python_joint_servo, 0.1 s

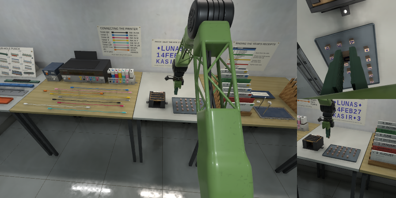R joints -4 46 96 0 39 -86, 909 52 115, 0 -1 -100, 100 0 0, 13. Torso joints 643. Base. Camera 25 201 794, 76 5 -64, 7 -100 0
arm.servo_j([-0.063, 0.805, 1.668, -0.008, 0.672, -1.503])
arm.gripper.move(0.013)
torso.move(0.643)
base.move(0.000, 0.000, 0.000)

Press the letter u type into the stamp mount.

arm.servo_j([-0.122, 0.821, 1.611, -0.003, 0.711, -1.449])
arm.gripper.move(0.000)
